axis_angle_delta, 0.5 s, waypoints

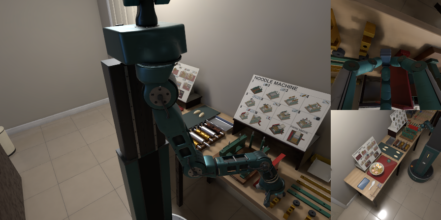R 296 427 55, -21 47 -86, -97 3 26, 16, tips 0 -18 152, 16 9 152, -11 6 150. Base. Camera 544 -268 836, -74 45 -50, 54 84 -5

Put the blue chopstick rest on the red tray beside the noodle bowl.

position: -4.7 -9.7 2.1; rotation: 0.12 0.04 -0.99 17.9; gripper: 0.0; thumb: 0.0 0.6 -0.3; index: -0.7 -0.5 -0.4; middle: 0.4 -0.2 -0.2
base: 0.0 0.0 0.0
